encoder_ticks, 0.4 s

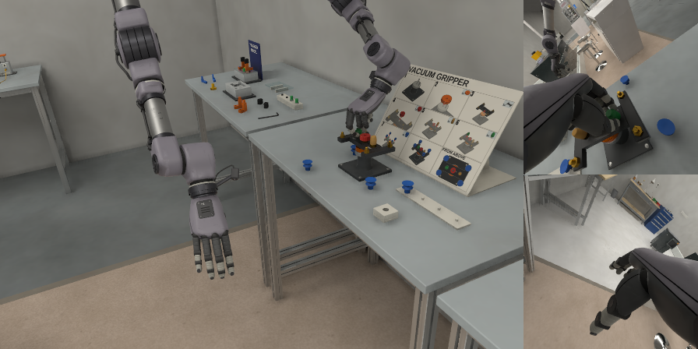R joints 43 -5 10 164 17 -164, 615 -96 43, 0 0 -100, 100 0 0, 96, tips 15 -12 123, 26 105 124, 5 106 125, -16 106 122, -40 102 103. L joints -27 49 100 86 -64 -88, 241 407 116, -2 -1 -100, -18 98 -1, 13, tips 15 -33 124, 22 -62 125, 5 -60 124, -12 -43 56, -28 -40 51. Torso joints 715. Base. Camera 1408 -143 640, -87 17 -46, 23 97 -8
2538,1996,2161,3912,2239,182,96,15,-12,123,26,105,124,5,106,125,-16,106,122,-40,102,103,1742,2608,3187,3032,1317,1050,13,15,-33,124,22,-62,125,5,-60,124,-12,-43,56,-28,-40,51,715,0,0,2048

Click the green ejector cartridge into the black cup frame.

2551,1996,2136,3902,2227,194,96,15,-12,123,26,105,124,5,106,125,-16,106,122,-40,102,103,1751,2587,3167,3017,1307,1035,0,18,-64,110,20,-43,118,5,-45,117,-12,-43,56,-28,-40,51,715,0,0,2048
